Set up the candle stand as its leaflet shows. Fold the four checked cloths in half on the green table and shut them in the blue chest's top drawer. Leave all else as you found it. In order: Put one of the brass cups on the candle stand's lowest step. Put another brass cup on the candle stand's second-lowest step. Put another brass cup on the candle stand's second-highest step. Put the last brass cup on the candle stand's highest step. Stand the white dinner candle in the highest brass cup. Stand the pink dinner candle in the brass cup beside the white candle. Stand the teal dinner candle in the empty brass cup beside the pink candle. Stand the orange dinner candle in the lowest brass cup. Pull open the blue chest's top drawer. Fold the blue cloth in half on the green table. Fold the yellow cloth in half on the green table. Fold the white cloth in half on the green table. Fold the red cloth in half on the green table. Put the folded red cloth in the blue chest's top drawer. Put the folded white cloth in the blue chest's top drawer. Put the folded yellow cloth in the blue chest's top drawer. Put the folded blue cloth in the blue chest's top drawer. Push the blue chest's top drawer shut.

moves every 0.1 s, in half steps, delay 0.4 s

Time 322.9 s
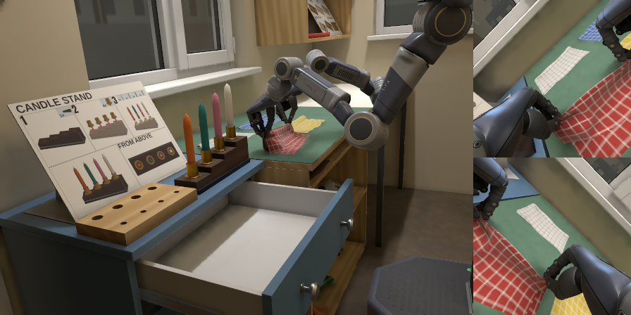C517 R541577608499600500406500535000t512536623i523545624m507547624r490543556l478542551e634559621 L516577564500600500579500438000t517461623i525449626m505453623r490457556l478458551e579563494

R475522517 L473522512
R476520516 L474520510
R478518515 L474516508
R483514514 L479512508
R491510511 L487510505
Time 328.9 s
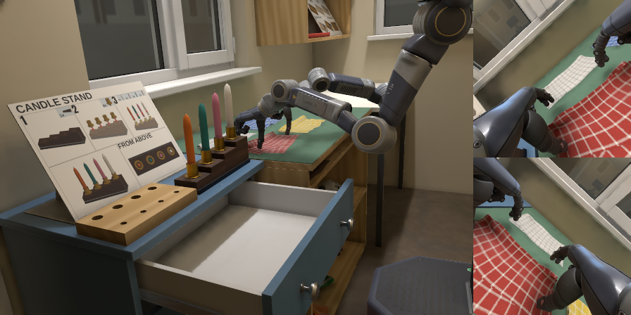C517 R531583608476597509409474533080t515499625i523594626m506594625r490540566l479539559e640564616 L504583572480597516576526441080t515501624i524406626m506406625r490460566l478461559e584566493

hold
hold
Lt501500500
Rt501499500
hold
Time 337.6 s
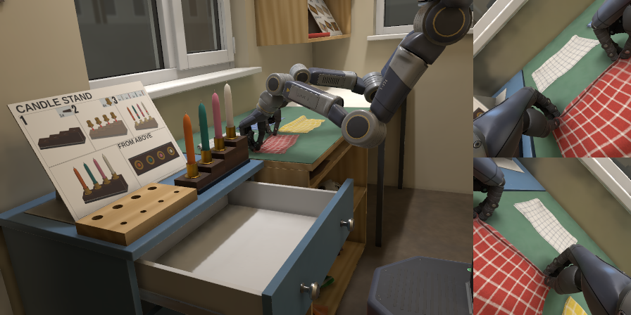C517 R528588614502600500403502526000t515538625i525551626m505551626r490540564l479539558e628554623 L510588568501600499584499446000t516461625i524446626m507449626r490460566l479460559e578563496

Rl500500498 Lm498517490r500500497l500499498
Rr500501497l500501498 Li497516492l500500498
Rl500501498 Lr500499497l500500498
Ll500499498
Rr499501499l500501499 Li493514493l500499498
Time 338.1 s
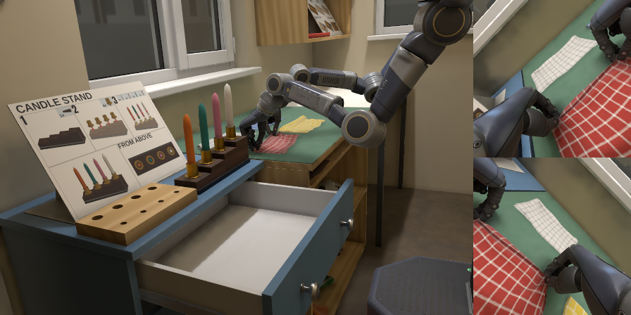C517 R528588614501600499403502526000t516541625i524551626m505547624r491540560l479540554e628554622 L510588568501600500584499446000t515458624i522447626m506450626r490460560l479459555e578563497

Rl500501499 Li493514494r500499499
R504500502r499501499 L499498497i494515493
R504496502r500502499 L500496496r499499499
R504494502 L500494496r499499499
R503490503 L500490496i498518492r500499499
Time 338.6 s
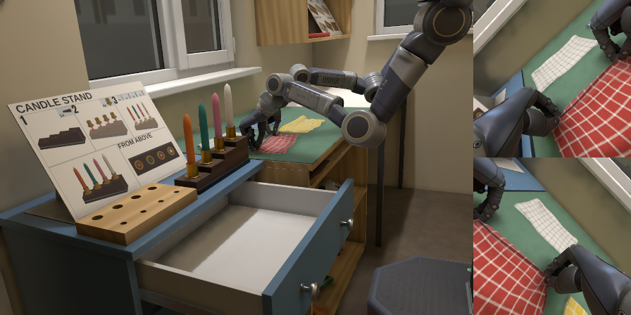C517 R528588614501600499403502526000t516541625i524551626m505547624r490541557l478541552e628554622 L510588568501600500584499446000t516457624i524447625m507451626r490459557l478458551e578563496

R503490503 L500488496
R503488503 L500488496r500499500
R504486502 L501488498i493516493
R507482499500502500500 L503482499500502500500
R512472497501504503500 L503470497500504500500
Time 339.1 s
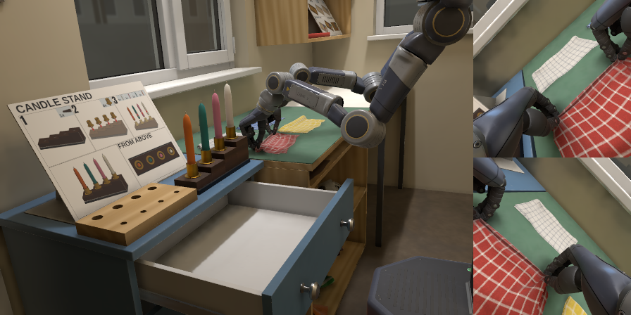C517 R528587613502600499403502526000t516541625i524551626m505547624r490543556l478542551e628554623 L510587568501600499584498446000t518457624i522446626m506452625r490458556l478458551e578562497

R513460495501506503500 L505460493499506502500
R517452492500506500500 L507452494501506503500
R519446491500506500500 L510448493502506501500
R519446491502506501500 L510446493500506500500e477482497
R522448490502506501500 L512446492500506500500
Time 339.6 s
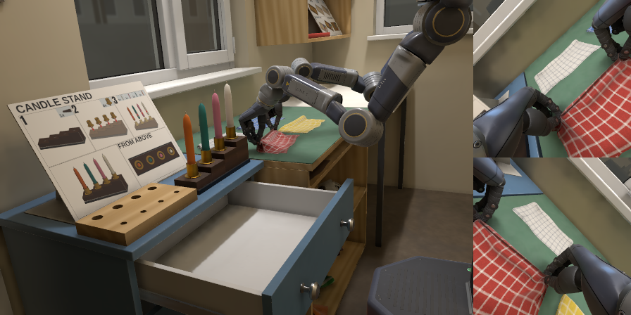C517 R529583613501600500404501527000t516541625i524551626m505547624r490543556l478542551e628554623 L510583567501600499583498445000t521457624i529448626m506455624r490457556l478458551e576561497

R528452486500504500500 L520450489500506500500
R533456484500504500500e499492508 L526454485
R538460482500502500500e500494509 L532458481
R540464478 L536462478
R543468477 L538466477
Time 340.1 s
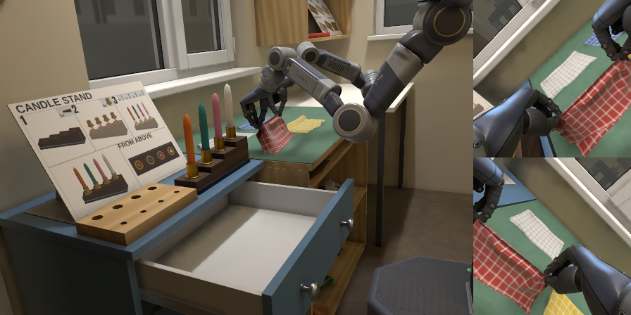C517 R535567611500600500406500533000t516541625i524551626m505547624r490543556l478542551e626552624 L513567566500600500580500439000t521457624i529448626m506455624r490457556l478458551e572558496

R543470477 L538470477
R545476476 L543476477500500500500
R549482473 L546484474
R551490472 L547490473
R551496472 L547496473
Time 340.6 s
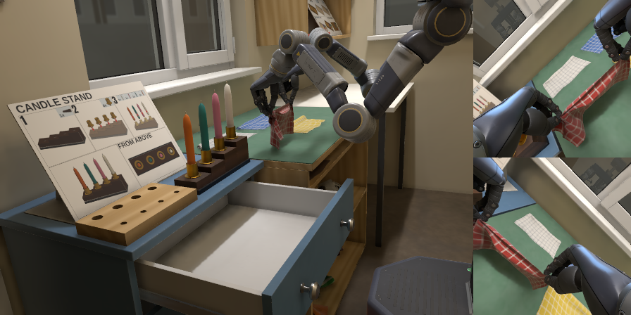C517 R544558606499600500406499535000t516541625i524551626m505547624r490543556l478542551e627552625 L521558561500600500579500439000t521457624i529448626m506455624r490457556l478458551e572558495

R551498474e514510497 L549498473
R549498473 L549498473
R545498476 L544500475
R537500479 L536500478
R525500487 L523500486
